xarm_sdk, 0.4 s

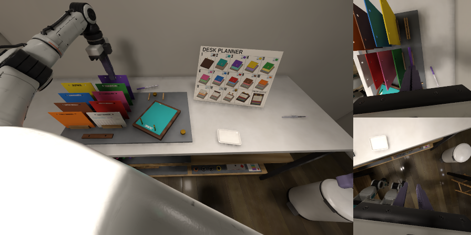R 350 -320 1031, 0 0 -100, 0 -100 0, 30. L 520 570 972, 0 0 -100, 90 43 0, 2. Base. Head 24 52. Camera 139 31 1342, 57 25 -78, 41 -91 0
right.set_servo_cartesian([350.0, -319.6, 1031.2, 180.0, -0.1, 0.0])
right.set_gripper_position(199)
left.set_servo_cartesian([520.0, 570.1, 971.7, -179.9, 0.0, 115.2])
left.set_gripper_position(16)
base.move(0.0, 0.0, 0.0)
head.move(24.1, 51.6)

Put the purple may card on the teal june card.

left.set_servo_cartesian([522.0, 569.7, 1008.0, -180.7, -1.0, 114.1])
left.set_gripper_position(3)
base.move(0.1, 0.0, 0.0)
